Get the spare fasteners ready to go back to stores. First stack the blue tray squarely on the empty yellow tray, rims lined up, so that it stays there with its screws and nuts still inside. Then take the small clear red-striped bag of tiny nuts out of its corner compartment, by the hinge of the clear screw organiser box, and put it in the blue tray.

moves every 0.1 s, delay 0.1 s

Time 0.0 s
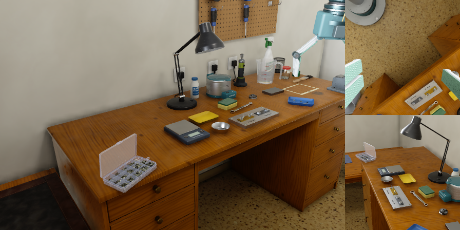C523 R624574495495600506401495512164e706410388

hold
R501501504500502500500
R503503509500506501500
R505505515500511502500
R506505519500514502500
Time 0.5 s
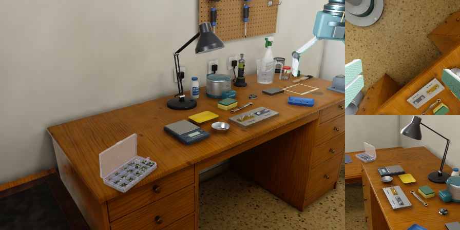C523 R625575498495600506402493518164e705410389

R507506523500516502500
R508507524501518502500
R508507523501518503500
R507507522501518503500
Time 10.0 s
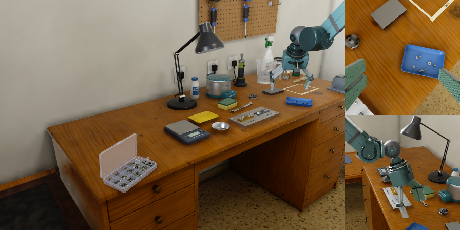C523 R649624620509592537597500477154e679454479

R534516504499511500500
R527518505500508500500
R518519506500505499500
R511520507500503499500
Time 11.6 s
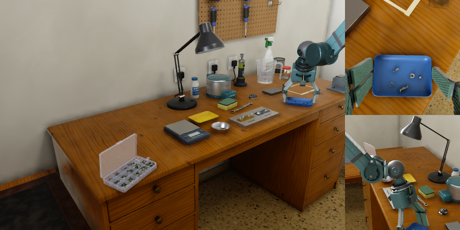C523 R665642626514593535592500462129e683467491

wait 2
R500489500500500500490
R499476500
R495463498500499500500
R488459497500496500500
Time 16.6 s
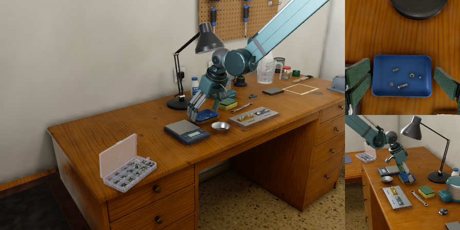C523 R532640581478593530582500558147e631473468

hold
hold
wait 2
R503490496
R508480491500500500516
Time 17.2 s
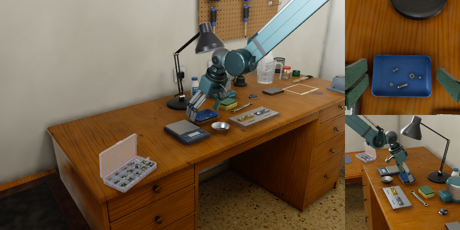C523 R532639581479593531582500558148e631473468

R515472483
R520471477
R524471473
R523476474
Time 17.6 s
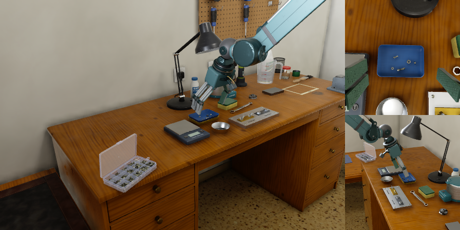C523 R540627573478593531582500558152e637462461

R519482479
R513487485
R506494493
hold
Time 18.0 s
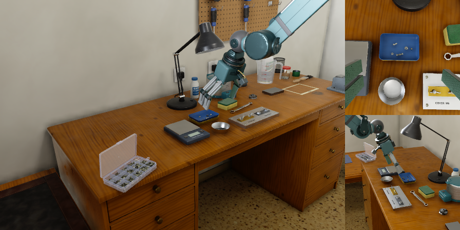C523 R547619565478592531582500558164e644451454

hold
R500500500
R499500498
R493500492500499500500
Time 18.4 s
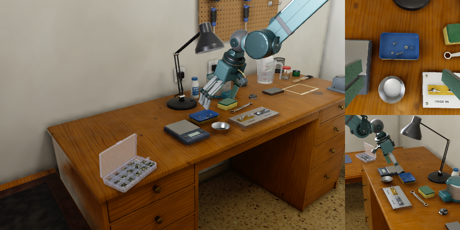C523 R547619564479593531582500558164e644450453

R487501483500498500500
R479502474500498499500
R473501466499497499500
R469502462499496500500
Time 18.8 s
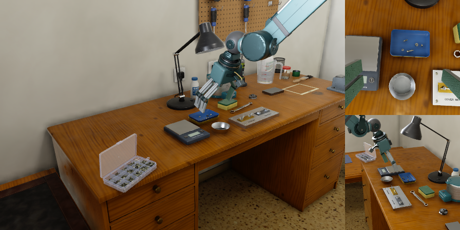C523 R540620555478593530580499560164e642450450

R469502461499496500500
R468502460499496500500
R468502460499495500500
R468502461499495500500
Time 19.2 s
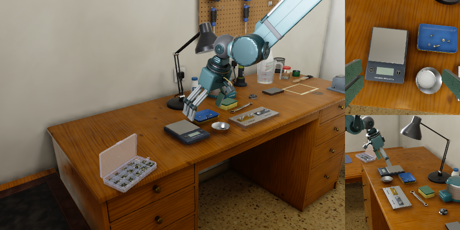C523 R527621538477593528576499564164e636450443

R468502460498496500500
R468502460498496500500
R468502460498495500500
R468502461498495500500
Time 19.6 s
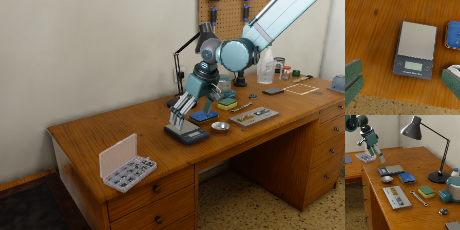C523 R512622520477594526572499569164e629450436

R468502461499496500500
R468503461499496500500
R468502460498495500500
R468502460498495500500
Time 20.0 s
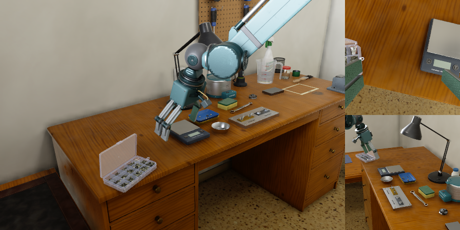C523 R499623502476594524568498574164e623452428

R468502460499496500500
R468502461499496500500
R468502461498495501500
R468502461498495501500
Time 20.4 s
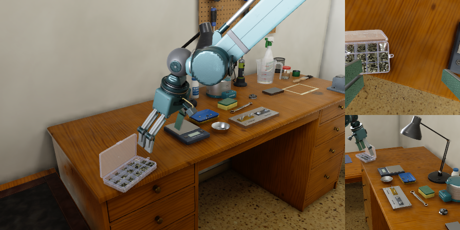C523 R485623484476595522563498578164e616455421

R469502461499496500500
R470502463499496500500
R474502468499496501500
R480502475498497501500
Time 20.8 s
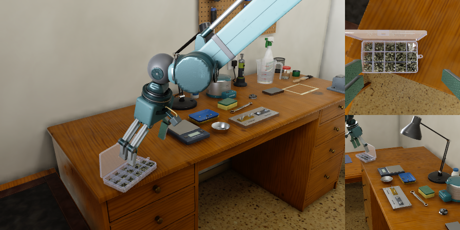C523 R471624468476595519558498581164e609459414

R486501482
R493500491499499501500
R498500497
hold
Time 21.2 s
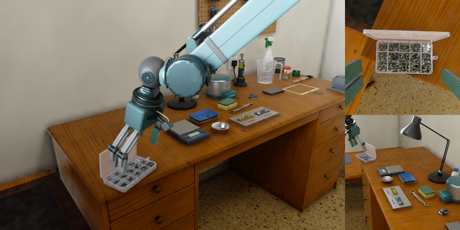C523 R466625461475595518557499582164e606461411

hold
R502501502500496501500
R503502503501492502500
R505503504501489504500
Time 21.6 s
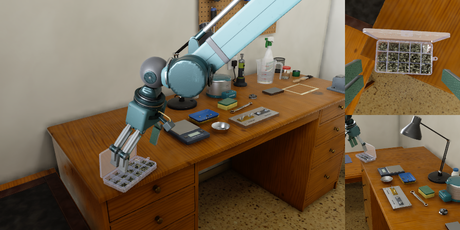C523 R467625461473595517553500585164e607461411

R506503504501486505500
R507504506500484505500
R508504506501483505500
R508505506501483505500
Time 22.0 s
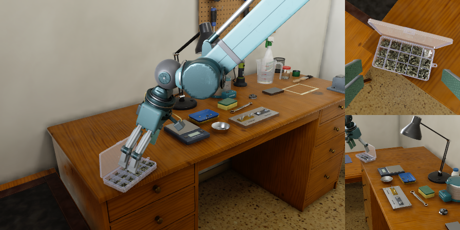C523 R469627464463592511533501594164e610458414

R507504505501483505500
R507505506500484505500
R507503505500484505500
R507504506501483505500
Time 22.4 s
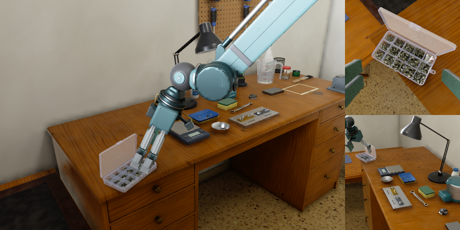C523 R473628466454589502508501600164e612458419

R506504505501483505500
R507504505501483505500
R507504505500483505500
R507504505500484505500
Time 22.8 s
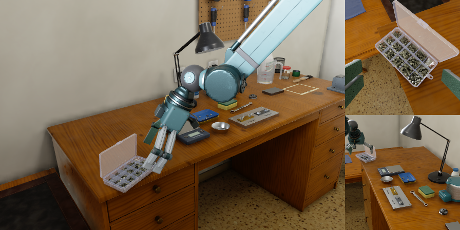C523 R476630468448585491481499598164e614459426

R507505505501483505500
R507504505501483505500
R508505506500483504500
R508505505500483505500
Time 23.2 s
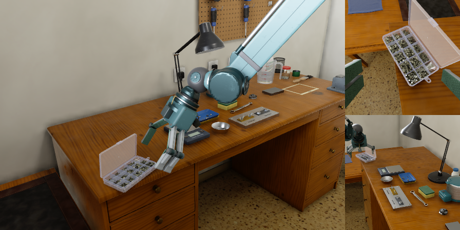C523 R479632471445581479457494590164e615462433

R508505505501483505500
R507504505501483505500
R506506506501484504500
R503511503500486504500
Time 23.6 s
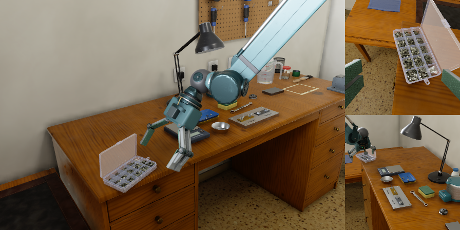C523 R482634473446577466436488576164e614467440

R499517500500489503500
R495520498500494502500
R493517496500497500500
R495510497
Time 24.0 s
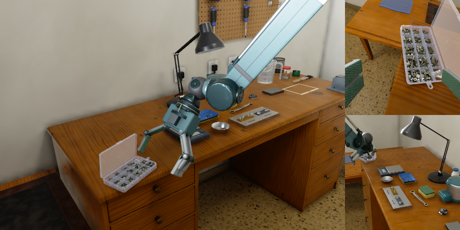C523 R481641472448575459426485566164e611475445

hold
R500500500
hold
hold
R499503500
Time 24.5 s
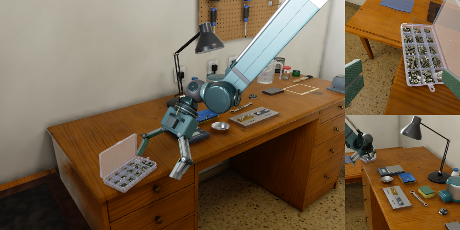C523 R480643472449575459426486566164e609477445

R499506500500501501500
R499507500
R499505499
R499505498
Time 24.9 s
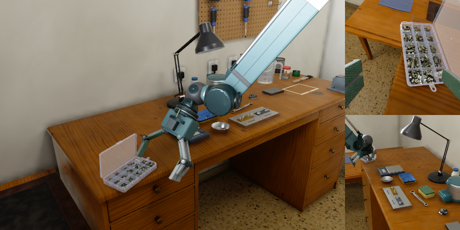C523 R480645472448575459427485566164e608478446

R499504498
hold
R500501499
R500501499
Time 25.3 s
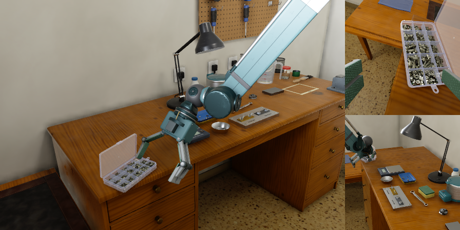C523 R479647471448575459427485566164e608479446

hold
hold
hold
hold
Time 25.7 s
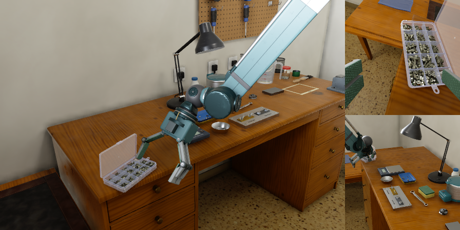C523 R479647471448575459427485566164e607479446

hold
R499500499500499499500
R498500498
R498500497
